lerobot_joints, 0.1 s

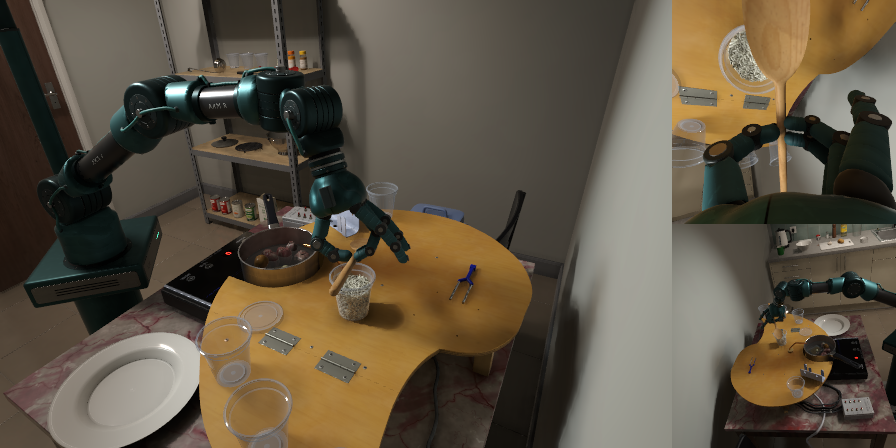R joints 38 53 41 26 62 -40, 618 -577 268, 15 -39 -91, 89 -34 29, 4, tips 0 -14 129, 35 79 145, 12 8 131, -12 8 131, -35 79 145. Camera 468 -1109 634, 19 86 -48, 97 -24 -5
{"j1.pos": 37.8, "j2.pos": 52.9, "j3.pos": 41.3, "j4.pos": 26.5, "j5.pos": 61.8, "j6.pos": -40.5, "grip.pos": 3, "thumb_x.pos": 0.0, "thumb_y.pos": -14.5, "thumb_z.pos": 128.7, "index_x.pos": 34.5, "index_y.pos": 78.6, "index_z.pos": 144.8, "middle_x.pos": 11.5, "middle_y.pos": 7.8, "middle_z.pos": 131.0, "ring_x.pos": -11.5, "ring_y.pos": 7.8, "ring_z.pos": 130.9, "little_x.pos": -34.5, "little_y.pos": 78.6, "little_z.pos": 144.8}

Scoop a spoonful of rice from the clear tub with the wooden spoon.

{"j1.pos": 35.2, "j2.pos": 54.4, "j3.pos": 37.2, "j4.pos": 43.9, "j5.pos": 56.1, "j6.pos": -58.3, "grip.pos": 0, "thumb_x.pos": 0.0, "thumb_y.pos": 0.2, "thumb_z.pos": 119.3, "index_x.pos": 34.5, "index_y.pos": 78.9, "index_z.pos": 144.1, "middle_x.pos": 11.5, "middle_y.pos": -4.9, "middle_z.pos": 123.3, "ring_x.pos": -11.5, "ring_y.pos": -5.1, "ring_z.pos": 122.6, "little_x.pos": -34.5, "little_y.pos": 79.1, "little_z.pos": 145.0}
